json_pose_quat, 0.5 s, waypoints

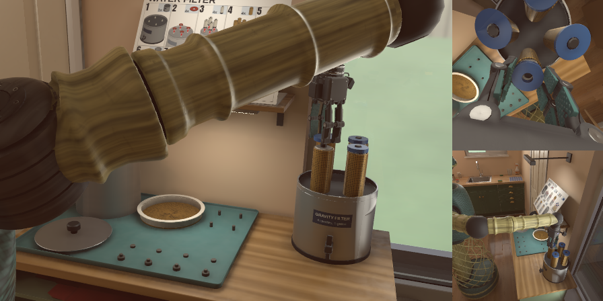R 873 -422 328, 0 0 -100, -75 -66 0, 47. Base. Camera -293 -593 631, 89 33 -30, 36 -93 3
{"arm": {"position": [0.873, -0.422, 0.328], "rotation": [0.002, -0.912, 0.410, 0.001], "gripper": 0.047}, "base": [0.000, 0.000, 0.000]}

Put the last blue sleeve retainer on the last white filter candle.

{"arm": {"position": [0.872, -0.422, 0.311], "gripper": 0.038}}
